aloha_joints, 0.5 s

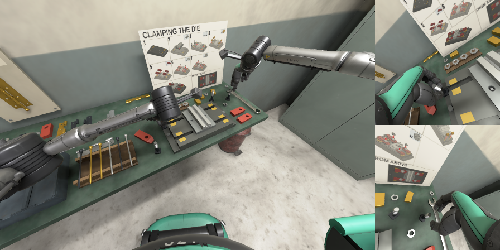R joints 109 47 -109 82 -114 60 -117, 661 -289 85, 0 0 -100, 95 -33 0, 30, tips 15 24 124, 23 69 125, 7 69 125, -10 40 66, -22 39 60. L joints 68 27 -71 117 24 -114 95, 477 59 58, 8 2 -100, -87 -48 -8, 0, tips 15 -38 124, 24 -58 125, 6 -46 123, -10 -43 56, -22 -41 51. Torso joints 230. Base. Camera 144 -8 427, 64 -7 -76, -9 -100 1
[1.179, 0.474, -1.231, 2.039, 0.412, -1.993, 1.665, 0.00, 0.015, -0.038, 0.124, 0.024, -0.058, 0.125, 0.006, -0.046, 0.123, -0.010, -0.043, 0.056, -0.022, -0.041, 0.051, 1.901, 0.826, -1.896, 1.424, -1.993, 1.047, -2.043, 0.31, 0.015, 0.024, 0.124, 0.023, 0.069, 0.125, 0.007, 0.069, 0.125, -0.010, 0.040, 0.066, -0.022, 0.039, 0.060, 0.230, 0.000, 0.000, 0.000]

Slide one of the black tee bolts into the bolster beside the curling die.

[1.184, 0.473, -1.224, 2.042, 0.417, -2.001, 1.661, 0.00, 0.018, -0.047, 0.121, 0.022, -0.050, 0.122, 0.005, -0.044, 0.122, -0.010, -0.042, 0.056, -0.021, -0.041, 0.051, 1.901, 0.827, -1.896, 1.424, -1.993, 1.047, -2.043, 0.31, 0.015, 0.024, 0.124, 0.023, 0.068, 0.125, 0.007, 0.070, 0.125, -0.010, 0.040, 0.067, -0.021, 0.039, 0.060, 0.230, 0.000, 0.000, 0.001]
